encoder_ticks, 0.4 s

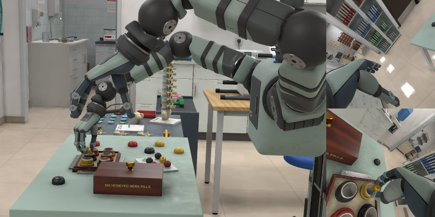R joints 116 27 25 73 0 -31 -70, 617 -204 66, -1 0 -100, 60 80 -1, 17, tips 12 22 105, 20 51 105, 6 52 105, -8 36 47. L joints 167 61 41 103 74 -15 -54, 468 377 309, 0 0 -100, -100 0 0, 81, tips 13 10 103, 18 -89 104, 3 -89 105, -11 -90 102. Torso joints 676. Base. Camera 329 1215 482, 3 -98 -19, -100 -4 3
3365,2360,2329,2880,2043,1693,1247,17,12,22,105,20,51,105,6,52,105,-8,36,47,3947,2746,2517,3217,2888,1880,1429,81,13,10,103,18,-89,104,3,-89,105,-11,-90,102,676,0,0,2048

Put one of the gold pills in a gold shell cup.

3339,2357,2329,2872,2031,1708,1243,21,12,19,105,20,54,105,6,55,105,-8,35,47,3948,2746,2518,3217,2889,1880,1429,81,13,10,103,18,-89,104,3,-89,105,-11,-90,102,676,0,0,2048
